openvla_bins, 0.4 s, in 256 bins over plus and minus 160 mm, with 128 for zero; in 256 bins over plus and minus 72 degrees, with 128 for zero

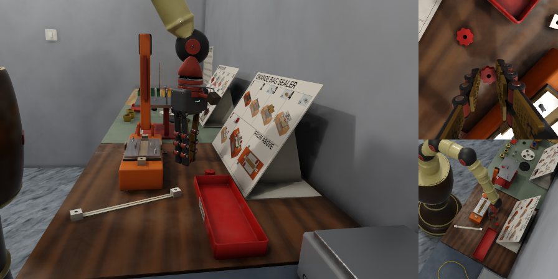R -59 43 773, -7 96 28, -64 18 -75, 23. Base. Camera 312, 5 -96 -28

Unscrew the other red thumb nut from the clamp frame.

127 146 133 128 128 128 34 128 128 128
